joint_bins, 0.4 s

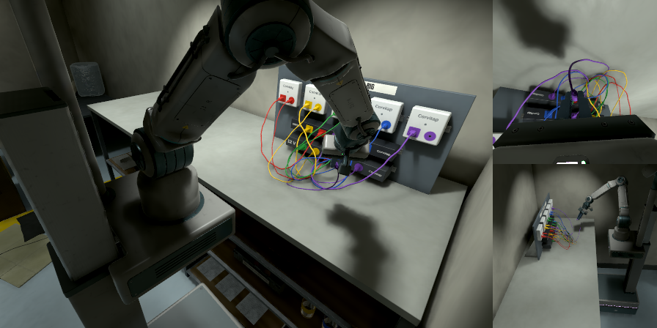R joints 91 43 64 118 -9 28 -65, 487 -222 174, 47 32 -82, -56 83 0, 11. Torso joints 594. Base. Camera -162 -503 551, 60 62 -51, 72 -69 2

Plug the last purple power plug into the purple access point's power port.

102 134 107 70 137 136 155 0 128 128 128 128
